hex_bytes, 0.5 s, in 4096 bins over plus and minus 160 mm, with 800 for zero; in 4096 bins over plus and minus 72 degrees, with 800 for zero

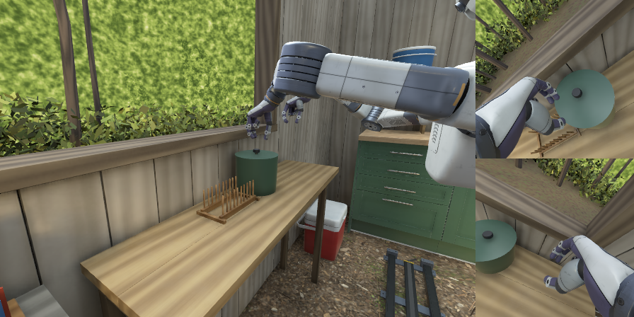R 259 76 1094, -15 97 -21, -82 -1 57, 38, tips 15 21 125, 24 73 126, 6 73 125, -10 41 66, -21 39 60. L 85 119 870, 0 100 0, 79 0 -61, 39, tips 15 -20 125, 24 -74 125, 7 -73 125, -10 -40 66, -21 -39 60. Base. Camera 362, 0 24 97, 100 0 0

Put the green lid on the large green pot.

8008008008008008009BE8008008008008008008008008008008008008008008004A9B215F38037FD7C0975800800800800800800800800800800800800800800800800800800
